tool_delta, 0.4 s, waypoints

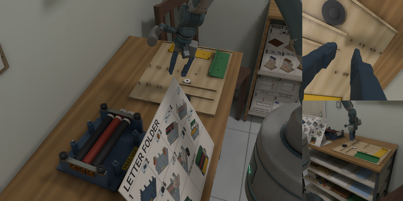R 69 717 1019, -24 97 3, -96 -24 16, 35. Base. Camera 816, -2 65 76, 100 3 0

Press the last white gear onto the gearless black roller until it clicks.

R452459511523464515500 B500500500
